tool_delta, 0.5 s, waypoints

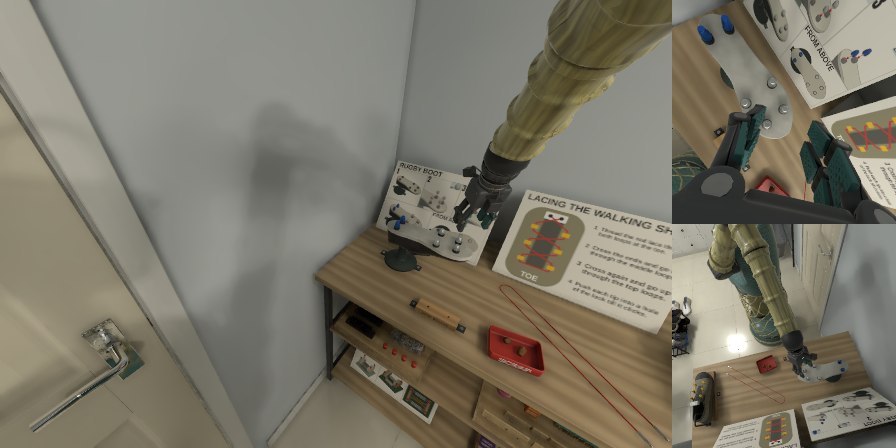R 381 408 619, 8 94 33, 99 -10 4, 57. Camera 671, 0 56 83, 100 0 0

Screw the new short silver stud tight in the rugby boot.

R470493458489541500511
